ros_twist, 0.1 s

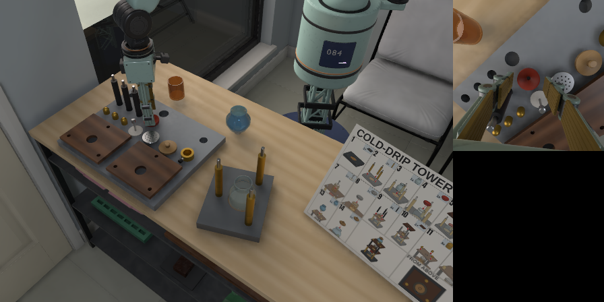R 534 -668 899, 0 0 -100, 98 18 0, 68. Base. Camera 1480 -336 1774, -67 -5 -74, -8 100 1

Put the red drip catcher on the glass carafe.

twist: {linear: {x: 0.000, y: 0.000, z: -0.060}, angular: {x: 0.00, y: 0.00, z: 0.00}}
gripper: {position: 0.068}
cmd_vel: {linear: {x: 0.000, y: 0.000}, angular: {z: 0.00}}
